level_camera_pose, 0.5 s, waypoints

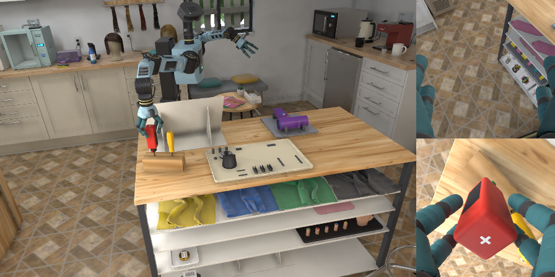R -299 596 1243, -1 100 1, 77 0 63, 44, tips 18 -30 131, 19 30 131, -19 30 131, -19 -30 131. L 294 477 2230, 73 61 -31, -40 0 -92, 112, tips 19 66 131, 19 -66 131, -19 -66 131, -19 66 131. Base. Camera 793, -3 46 89, 100 6 0
R425649561499600501577500563044t500500500i500500500m500500500r500500500 L573619808573561469460500408112t500500500i500500500m500500500r500500500 B500500500

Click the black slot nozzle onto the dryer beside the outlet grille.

R425634561499600501577500563044m500501500
